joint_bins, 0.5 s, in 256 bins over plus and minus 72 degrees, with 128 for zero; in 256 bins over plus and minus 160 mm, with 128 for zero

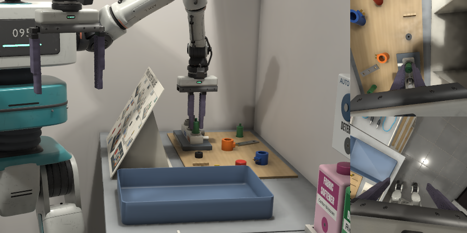R joints 116 6 -91 76 115 -97 72, 440 22 332, 0 0 -100, 0 -100 0, 128. L joints 136 41 99 115 67 42 21, 56 597 88, 0 0 -100, -29 -96 0, 22. Torso joints 383. Base. Camera 1617 -382 566, -84 48 -24, 49 87 2

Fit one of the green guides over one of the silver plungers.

128 128 128 128 128 128 128 255 128 127 126 128 127 129 128 0 128 128 128 128
